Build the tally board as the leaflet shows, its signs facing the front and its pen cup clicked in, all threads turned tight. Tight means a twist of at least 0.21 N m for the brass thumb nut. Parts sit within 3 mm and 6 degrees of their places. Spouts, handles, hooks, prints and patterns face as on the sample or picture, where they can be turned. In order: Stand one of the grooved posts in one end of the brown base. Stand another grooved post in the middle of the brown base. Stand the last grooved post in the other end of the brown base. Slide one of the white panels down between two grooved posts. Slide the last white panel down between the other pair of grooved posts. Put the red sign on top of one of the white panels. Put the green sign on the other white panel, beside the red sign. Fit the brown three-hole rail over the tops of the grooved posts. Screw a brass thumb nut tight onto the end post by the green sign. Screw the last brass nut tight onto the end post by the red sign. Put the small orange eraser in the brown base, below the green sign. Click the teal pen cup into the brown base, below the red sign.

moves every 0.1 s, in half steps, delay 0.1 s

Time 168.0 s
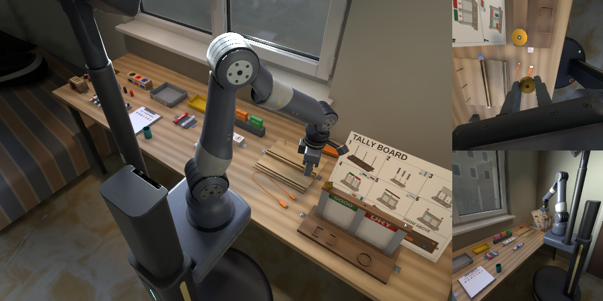C545 R561694416499600501464500407026e499581399

R607484426499534498500
R607486426497536500500
R608488423497536500500
R604492426499534498500
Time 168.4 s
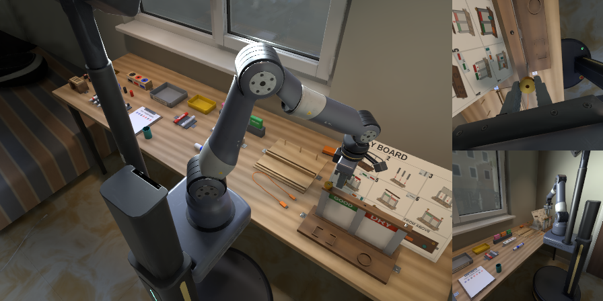C545 R584691400499600500441499419026e513586395

R604494426499536498500
R601500428499534498500
R597508432499532498500
R586518438500530497500
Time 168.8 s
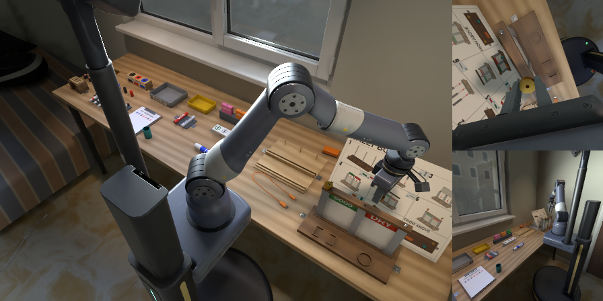C545 R604690385499600500424499435026e530596389

R570524450500526497500
R551530465499518498500
R533534477500512500500
R514528489
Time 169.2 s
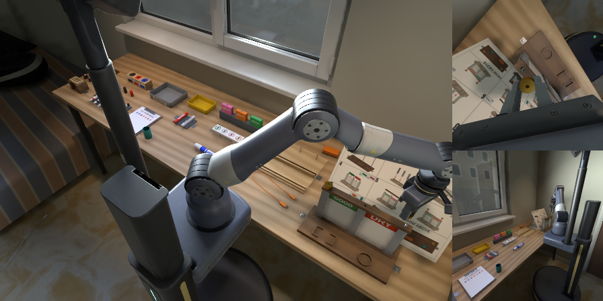C545 R622696372499600500412499453026e543608383

R505520496
R500510500
hold
hold
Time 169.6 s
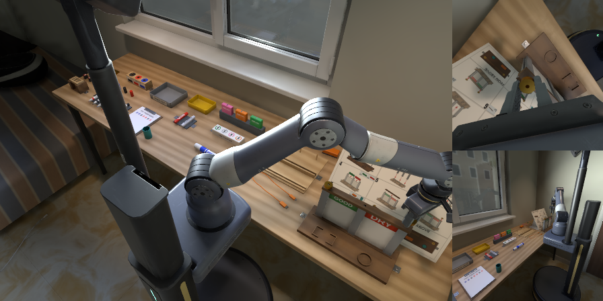C545 R625701370499600500410500456026e546612382

hold
hold
R496498501
R494498502
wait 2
R498498501
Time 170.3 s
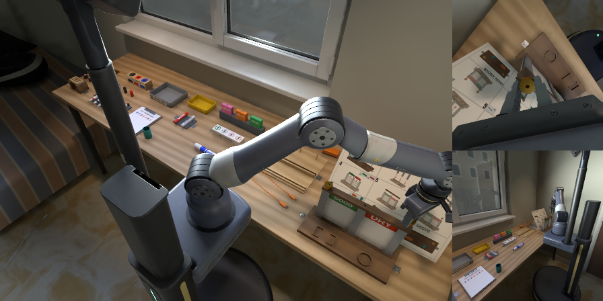C545 R624701371499600500410500456026e546612382

hold
R498500501
R498504501
R498508501
R498510501
R498510501
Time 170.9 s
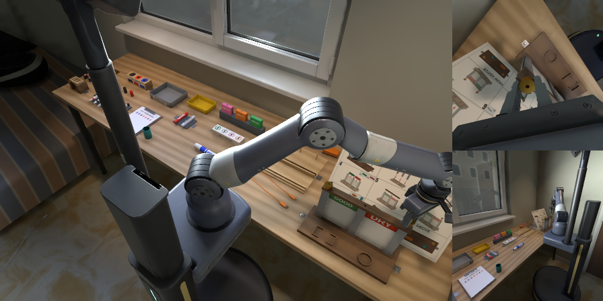C545 R624701371499600500410499456026e546612382

R498510501
R498510501
R498510501
R498510501
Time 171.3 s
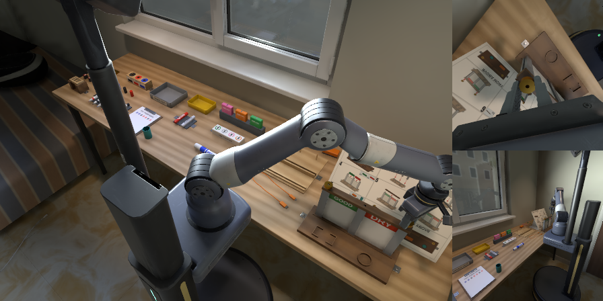C545 R624704371499600500410500456026e547613382

R499508498
hold
R498498501
hold
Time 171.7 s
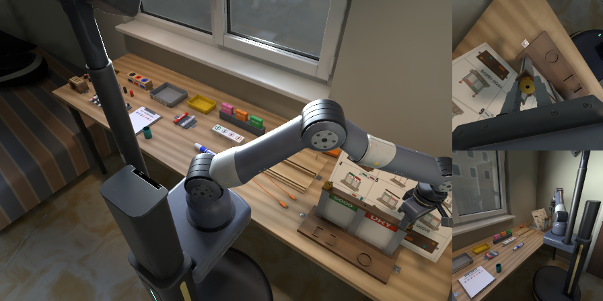C545 R624706371499600500410499456025e547613382

hold
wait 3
R500498500500538500506
R500498500500576500500
R498498501500600500500
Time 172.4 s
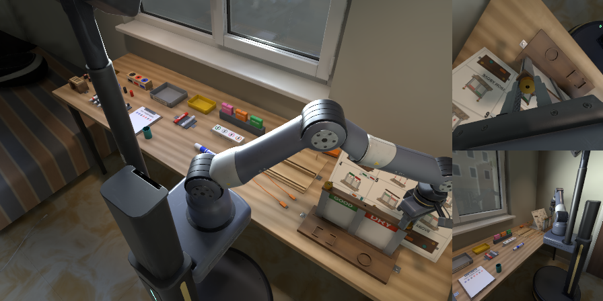C545 R624706371499600500403499474025e547613382

R498498501498612501500
R498498501498616501500
R498500501498618501500
R498500501500618500500
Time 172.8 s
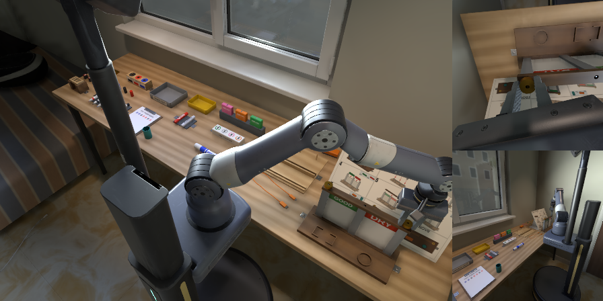C545 R624706371499600500416499554025e547614382

R498500501500616500500
R498500501500620500500
R498500501500620500500
R498500501500618500500
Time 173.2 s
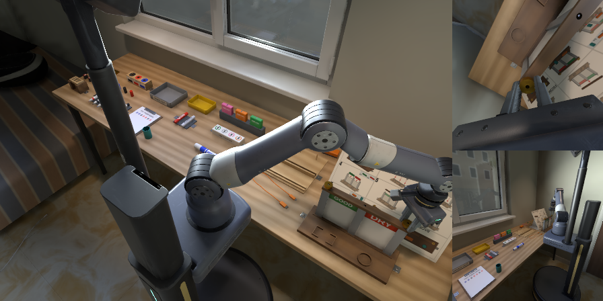C545 R624706371499600501489499599025e547614382

R500500503498616501500
R500500503498618501500
R501500502500618500500
R501500502500618500500
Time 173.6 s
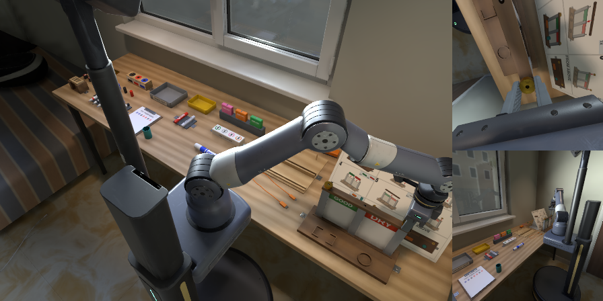C545 R624706371499600501570501571025e548614382

R501500502500618500500
R501500502500618500500
R501500502499616498500
R500500500499618498500
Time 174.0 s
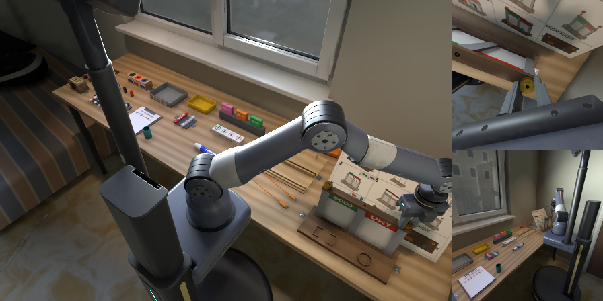C545 R624706371499600501600501491025e548614382

R500500500500618500500
R500500500500620500500
R500500500498616501500
R500500500498604501500
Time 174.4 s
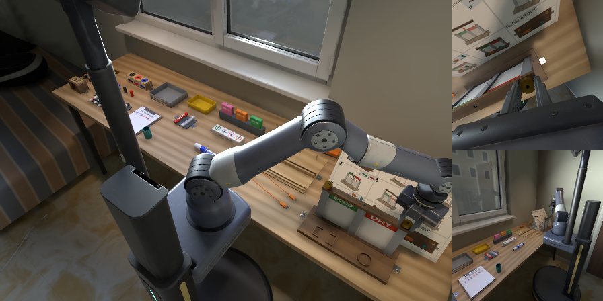C545 R624706371500600501556501417025e547613382

R500500500500588500500
R500500500499554498500
hold
hold
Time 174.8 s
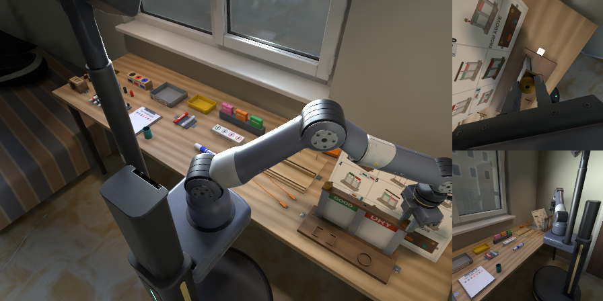C545 R624706371500600501507501400025e547613382

R500500500500500500500
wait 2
R500500500500464500510
R500498500499428498509
R498498501499408498500
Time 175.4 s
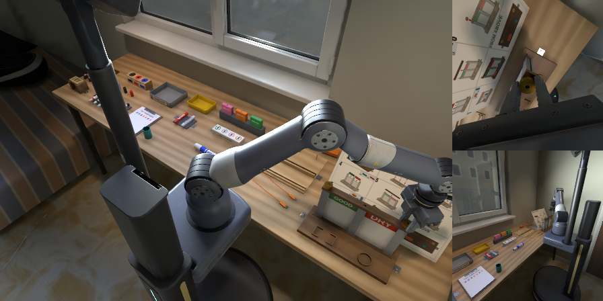C545 R624706371499600501516501401031e547614382

R497498502500396500500
R498498501500390500500
R498498501502388499500
R497498500502390499500
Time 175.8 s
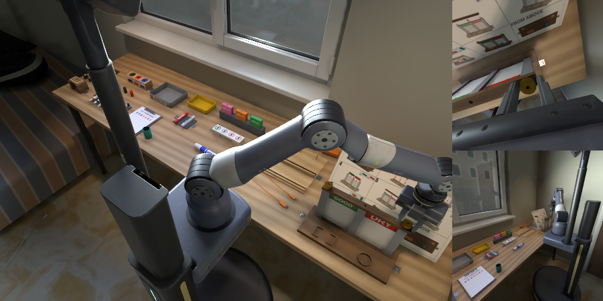C545 R624706371500600500573500431034e547613382

R497498500500390500500
R497498500500390500500
R498498501500392500500
R497498500500390500500
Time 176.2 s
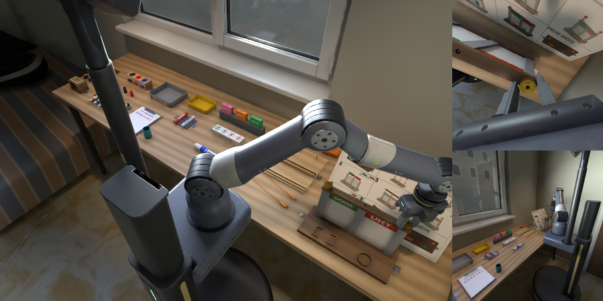C545 R624706371500600501598500518034e547613382

R497500500500388500500
R497500500502388499500
R500498500502392499500
R500498500500388500500
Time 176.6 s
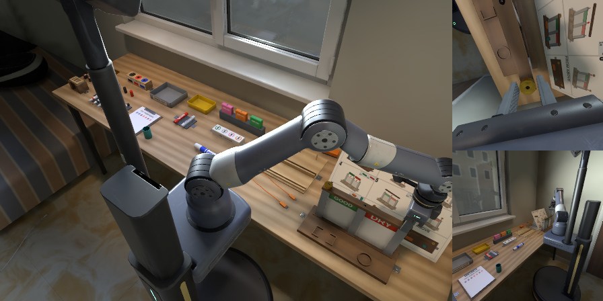C545 R624706371499600501553499585034e547613382

R498498501500388500500
R497498500500390500500
R497498500499390498500
R498498501502388499500
